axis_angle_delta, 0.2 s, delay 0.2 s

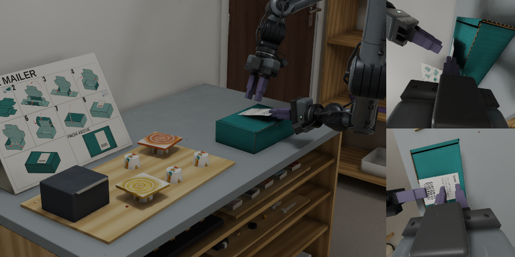R 499 91 965, -1 42 -91, 100 1 0, 24. L 415 96 933, 99 1 -17, -17 0 -99, 0. Base. Camera -529 1560 1548, 61 -70 -36, -75 -66 1

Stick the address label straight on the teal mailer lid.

right position: 0.0 1.3 -3.7; rotation: -0.17 -0.80 -0.57 0.2
left position: 0.0 0.0 -0.8; rotation: -0.27 0.96 -0.04 0.1; gripper: 0.0
base: 0.0 0.0 0.0
